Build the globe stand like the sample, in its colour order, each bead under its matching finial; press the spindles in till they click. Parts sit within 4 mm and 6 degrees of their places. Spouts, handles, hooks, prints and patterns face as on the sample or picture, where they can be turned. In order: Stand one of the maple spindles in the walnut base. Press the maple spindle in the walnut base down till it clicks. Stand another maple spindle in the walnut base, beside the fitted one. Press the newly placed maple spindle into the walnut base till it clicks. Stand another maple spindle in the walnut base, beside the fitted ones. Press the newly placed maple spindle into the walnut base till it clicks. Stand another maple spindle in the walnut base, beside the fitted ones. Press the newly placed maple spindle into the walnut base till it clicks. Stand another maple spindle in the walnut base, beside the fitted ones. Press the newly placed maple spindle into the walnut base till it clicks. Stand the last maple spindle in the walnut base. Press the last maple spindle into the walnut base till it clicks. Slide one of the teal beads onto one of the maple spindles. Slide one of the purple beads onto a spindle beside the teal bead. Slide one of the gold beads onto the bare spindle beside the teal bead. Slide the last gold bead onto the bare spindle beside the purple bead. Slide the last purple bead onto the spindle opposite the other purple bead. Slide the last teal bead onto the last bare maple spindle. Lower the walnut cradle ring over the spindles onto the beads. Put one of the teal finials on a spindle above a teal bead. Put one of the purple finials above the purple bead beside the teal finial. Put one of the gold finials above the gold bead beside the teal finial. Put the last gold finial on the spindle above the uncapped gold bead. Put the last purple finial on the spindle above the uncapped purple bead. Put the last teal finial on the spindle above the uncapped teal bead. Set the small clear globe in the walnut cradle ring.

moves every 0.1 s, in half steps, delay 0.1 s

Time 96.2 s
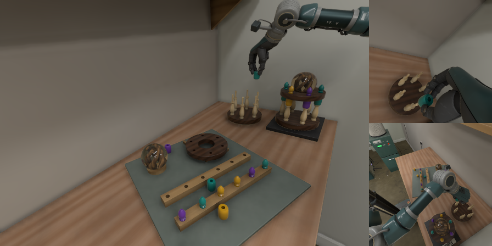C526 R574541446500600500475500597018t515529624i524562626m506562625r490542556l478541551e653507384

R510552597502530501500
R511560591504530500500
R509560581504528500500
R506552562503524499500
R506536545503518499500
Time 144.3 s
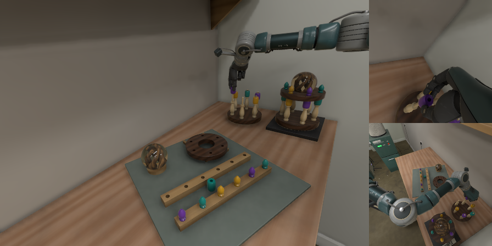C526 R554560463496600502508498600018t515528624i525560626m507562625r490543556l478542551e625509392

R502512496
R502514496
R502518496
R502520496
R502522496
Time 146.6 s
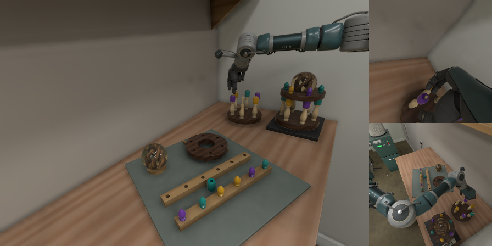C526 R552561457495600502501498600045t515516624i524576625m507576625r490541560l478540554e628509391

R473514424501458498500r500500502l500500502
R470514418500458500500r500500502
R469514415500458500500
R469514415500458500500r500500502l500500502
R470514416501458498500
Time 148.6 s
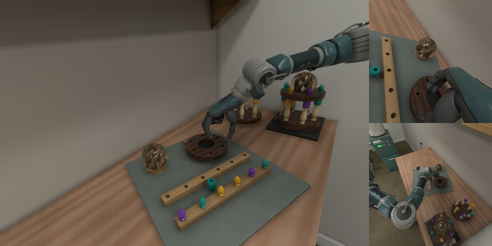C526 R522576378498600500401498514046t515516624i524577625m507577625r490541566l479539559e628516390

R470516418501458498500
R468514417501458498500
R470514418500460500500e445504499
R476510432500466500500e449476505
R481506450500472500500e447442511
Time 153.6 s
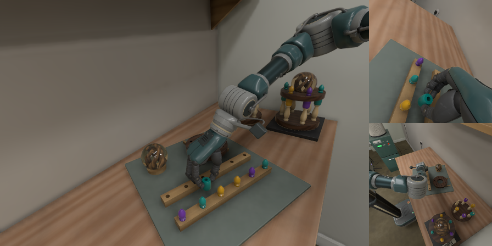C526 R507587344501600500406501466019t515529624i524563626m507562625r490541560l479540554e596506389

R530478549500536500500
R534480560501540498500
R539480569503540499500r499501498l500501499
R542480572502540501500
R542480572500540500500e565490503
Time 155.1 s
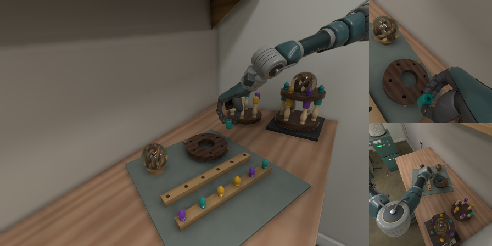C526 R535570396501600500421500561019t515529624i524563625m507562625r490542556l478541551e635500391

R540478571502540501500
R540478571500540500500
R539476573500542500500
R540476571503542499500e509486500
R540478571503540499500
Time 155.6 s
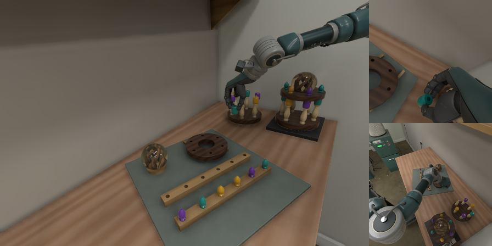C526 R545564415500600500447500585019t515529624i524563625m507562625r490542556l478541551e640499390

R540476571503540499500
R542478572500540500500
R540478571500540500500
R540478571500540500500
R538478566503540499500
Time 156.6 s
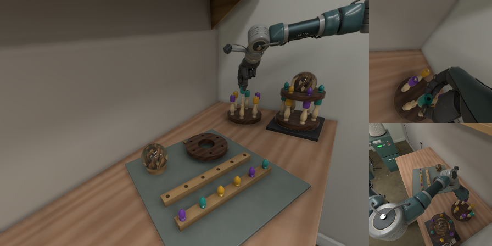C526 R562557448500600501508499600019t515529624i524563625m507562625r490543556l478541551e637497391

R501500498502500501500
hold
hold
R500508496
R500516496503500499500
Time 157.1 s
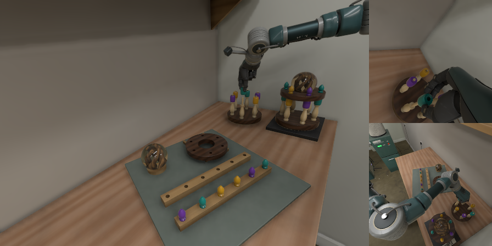C526 R563558450500600501509499600019t515529624i524563625m507562625r490543556l478541551e637497391

R500518496
R500512496
R502512496
R502514496
R502518496
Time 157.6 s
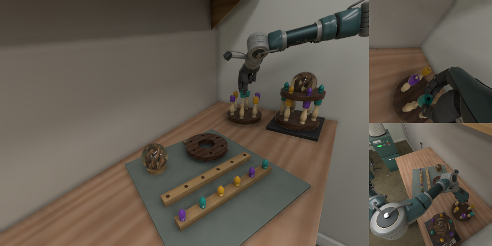C526 R563562449501600502509498600019t515529624i524563625m507562625r490543556l478541551e637499391

R499520497
R499522497
R500522496
R502520496
R502520496
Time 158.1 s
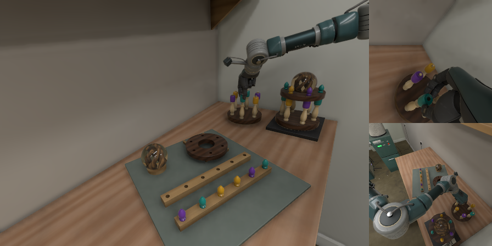C526 R563568450500600502509498600019t515529624i524563625m507562625r490543556l478541551e636500391

hold
R500504496
hold
hold
R501498498
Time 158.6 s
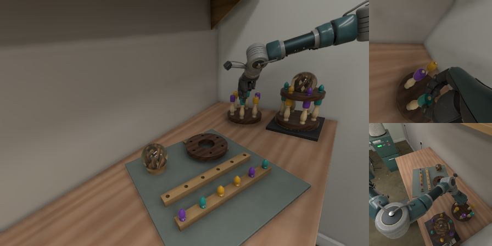C526 R563571449500600502509498600019t515529624i524563625m507562625r490543556l478541551e635501391

Rt501508499i499495499m499496499
R499500497t500503500i500498500m500499500
R500502496t500499500i500501500m500501500
Ri500501500
R502498496t500498500i500502500m500502500
R501480498t500498500i500503500m500503500
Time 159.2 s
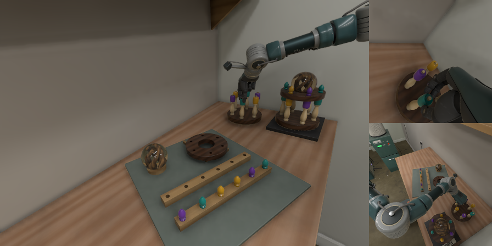C526 R563571449500600502509498600022t515527625i524564626m507563625r490543556l478541551e635501391

R498460495t500495500i500506500m500507500r500499501l500499501
R488446479500498500500t500490500i500511500m500512500r500499502l500499504
R475450460500496500500t500486500i499514500m500516500r500498506l500499503e499480502
R457474436500490500500t500483500i499516500m500517500r500499504l501499506
R444504417500488500500t500486500i499514500m500514500r500497504
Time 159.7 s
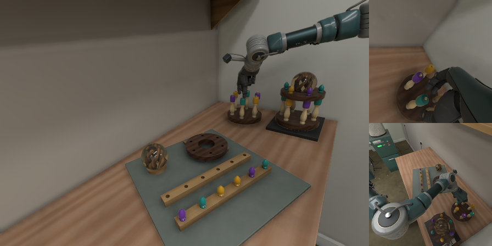C526 R561563446500600502507498600044t515517625i524576626m507576626r490541559l478540554e636498391

R437524407498486499500m500509500r500498503l501499504
R435526406498486499500r500499503
R438524405498486499500
R438524405497486501500
R437524407497486501500r500501501
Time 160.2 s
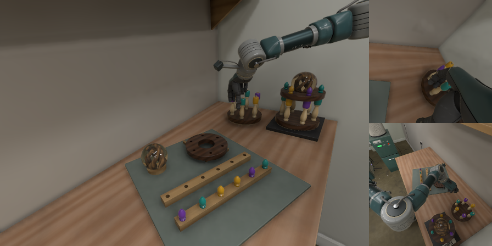C526 R546567425500600502496498600072t515503625i523590626m507590626r490539564l479539559e628500392

R437526407498486499500r500501501
R437524407500486500500r500501501
R438526405500486500500
R438526405500486500500r500500501e432516495
R439526408498486499500e429516492
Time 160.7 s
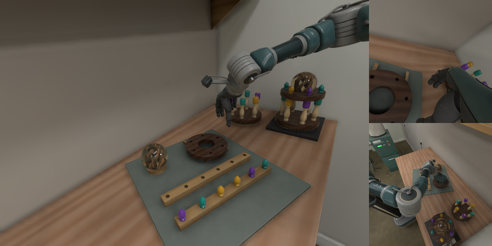C526 R530573402500600501484499599072t515503625i523590626m507590626r490540565l479539559e613504393

R444532417497488501500e433518489
R453540430497488501500
R471546454500492500500
R486546474
R496530489
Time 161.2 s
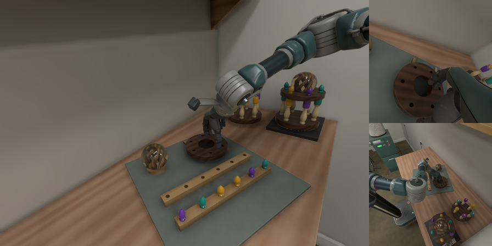C526 R518582383500600500474500596072t515503625i523590626m507590626r490540566l479539559e598509390

R500512496
hold
hold
R500514500t500503500i500498500m500495500
R499532502
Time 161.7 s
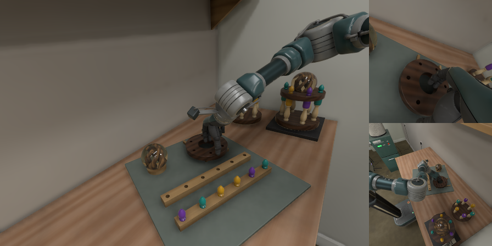C526 R517586382500600500474500596072t515503625i523590626m507590626r490540566l479539559e596511389

R500542500t500503500i500498500m500495500
R500538500502500501500t500503500i500498500m500495500
R501524498t500503500i500498500m500495500
Rt500503500i500497500m500495500
Rt500503500m500495500
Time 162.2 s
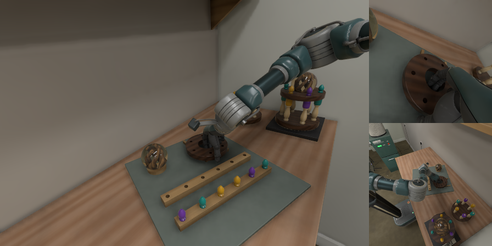C526 R517595383500600501474499596061t515508625i523586626m507582626r490540566l479539559e595515388

Rt500503500i500498500m500495500
Rt500504500i500497500m500494500
Rm500494500
Rt500504500i500497500m500494500
Rt500504500i500496500m500500499
Rt500499499
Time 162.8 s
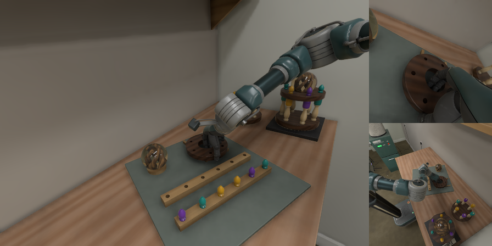C526 R517595383500600501474499596051t515512625i523582626m507574626r490540566l479539559e595515388

Ri500495499
Rt500499500i500495500
R501488498i500494500
R501472498i500495500
R504446502i500494500
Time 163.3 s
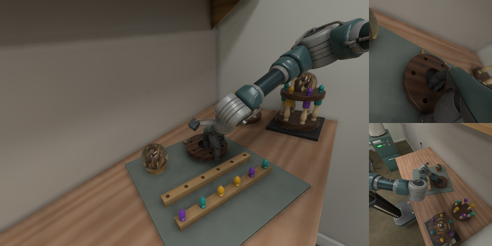C526 R517594383500600501474499596049t515511624i523575626m507575625r490540566l479539559e595515388

R508420506t500506500i500497500m500498500
R519402520t501517498i500494499m499493499r500501498l500500498
R534400536t502526495i499489497m499488497r500500497l501500497
R552414555500494500500t500501500i500495500m500497501r500500501l500500501
R565430570500484500500t499498502i501498501m500498502r500500502l500500502
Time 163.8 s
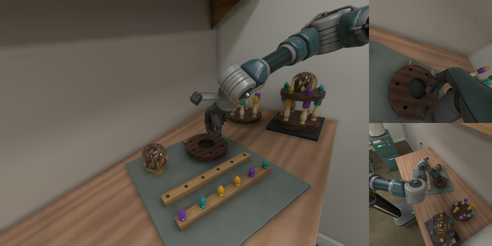C526 R521575387500600501474499596025t516527623i523565624m506568624r490540564l479539558e603505391

R573450580501480498500t499497502i501499501m500499502
R578466584501480498500i500496500m500495500
R578478584500482500500t500506500i500495500m500494500
R579480587500484500500t500505500i500496500m500495500
R581480588500484500500t500505500i500495500m500495500
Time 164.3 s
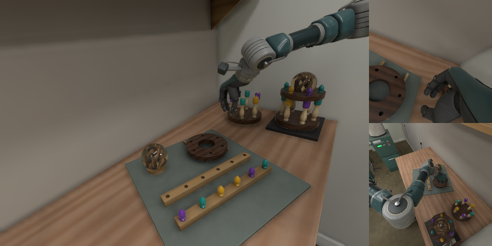C526 R538564407500600500460500591019t515528624i524560625m506563625r490540566l479539560e630499392

R581480588500484500500t500505500i500495500m500494500
R581482588500484500500t500504500i500495500m500495500
R579480587502484501500t500504500i500495500m500494500
R579480587502484501500t500505500i500496500m500494500
R581480588502484501500t499505500
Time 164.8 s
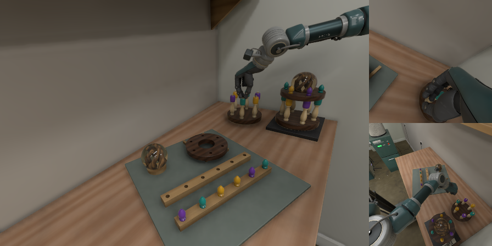C526 R558559430500600500447500585004t516535624i524553626m506555626r490540566l479539560e650497386

R580486585500484500500t499505500
R575492581501484498500t500505500
R559510563501486498500t501508498i499496499m500496498r500500499l500500499
R536530536t502515494i498492497m500493496r500500497l501500498
R516536514i498493497l501500497
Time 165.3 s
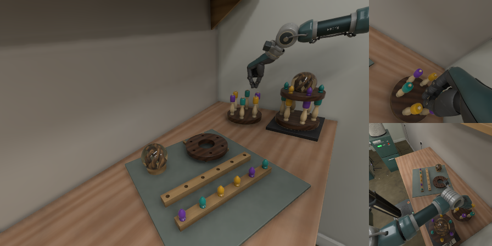C526 R576557451501600500437501577000t515541625i524551626m506551626r490540566l479539559e657497383

Rt500505498i499497499m499497499r500500497l501501497
R502504496t500502499i499499499m499499499r500500497
R500498496r500500497l500500498
Rr500501498l500500498
R500496496
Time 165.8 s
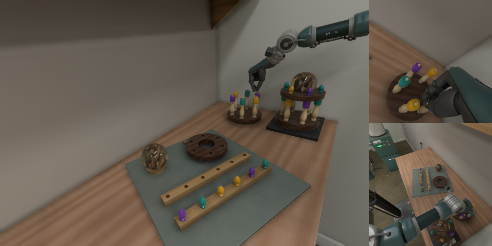C526 R578562454501600500436500577000t515542624i524550625m506550625r490540561l479540555e657498383

R495478491t500494501i501507502m501508502r500500501l500500501
R487460481t500476502i502524502m501522502r500500502
R466470458500506500500t500466501i501535501m501532501e499492502
R444498435500512500500t500471499i500524499m499524499r500500502l500500502e490494507
R429524419500514500500i498516498m499518499r500500502e479500512
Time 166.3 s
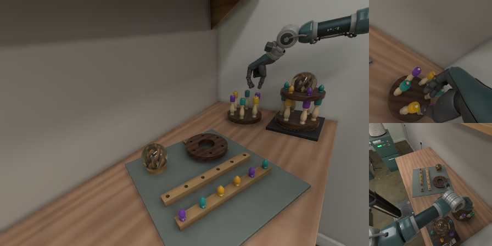C526 R576557450501600500437500578034t515522626i525572628m507570627r490541562l479540556e657497383

R427534416500514500500l500500502e471504515
R427536414500514500500r500500502l500500502e460506519
R427536414500516500500m500502499e453506520
R427536414500516500500r500500502e443508522
R427538414500514500500l501500501e435510523
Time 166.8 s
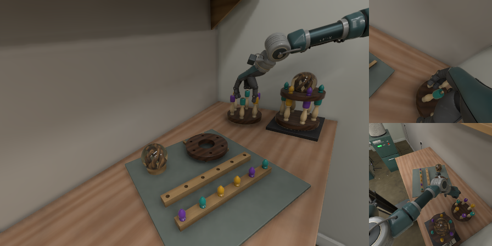C526 R558565430501600500447500585068t515505624i523588626m506588626r490541565l478539559e649498387

R427538414499514502500
R427538414499514502500
R427536414500516500500
R427536414500516500500
R427536414500514500500
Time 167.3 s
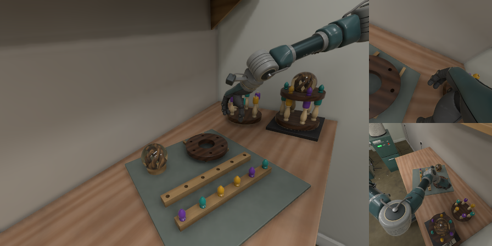C526 R540574409500600500458500591068t515505624i523588626m506589625r490541566l479539560e630502392

R429536415500514500500e394524500
R430536417500514500500
R432532423500514500500
R446528435498512499500
R461520451500508500500
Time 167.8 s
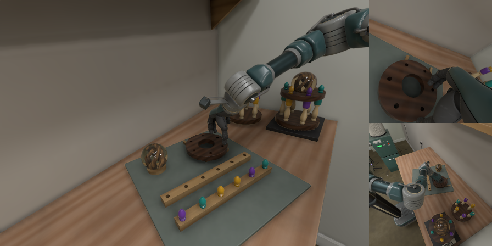C526 R522584389500600500470500595068t515505624i523588626m506589625r490541566l479539560e604509391

R481510474500504500500
R494502489
hold
hold
hold
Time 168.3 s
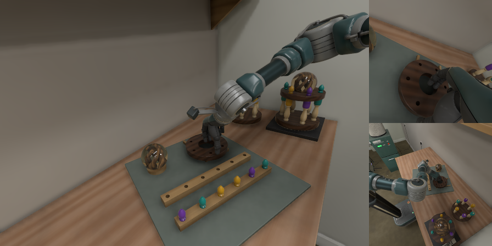C526 R517586383500600500474500597068t515505624i523588626m506589625r490541566l479539560e596511389

R500516496t500507501i500496500m500495501
R500534496
R502544496t500506500i500496500m500495500
R500536500502500501500t500503500i500496500m500495500
R501522498t500503500i500496500m500495500
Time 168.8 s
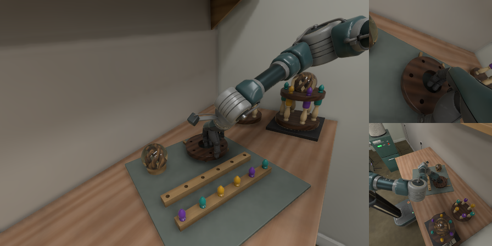C526 R517592383500600500474500596057t515512625i523584626m506584626r490541566l479539560e596514388

R499508497t500503500i500495500m500495500
Rt500504500i500495500m500495500
Rt500499500i500495500m500495500
Rt500498500i500495500m500495500
Ri500495500m500500499
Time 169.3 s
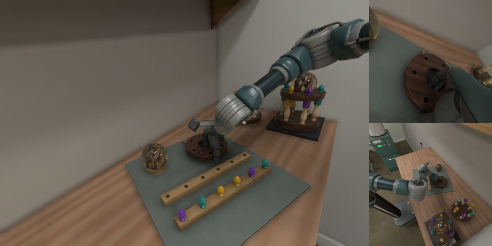C526 R517595383500600501474499596048t515514625i523576626m506576626r490541566l479539560e595516387

Ri500495500
R502498496t500508499i500497499m500496499
Rt502523496i499490497m500488497r500500498l500500498
Rt503537491i499483496m500482495r500500497
Rt503540488i498481495m499481494l500500497
Rt503540487i498480494m499480493r500500497
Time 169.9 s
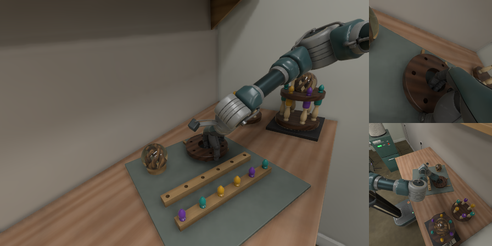C526 R517595383500600501474499596043t515515624i523572625m507573625r490541564l479539558e595516387

Rt503540487i498480494r499500497l501500498
Rl501501498
Rt503533492i499483496m499483495r500500497l501501498
R501496498t502528494i499485497m499485496l500500498
Rt502529493r500501497l500500498
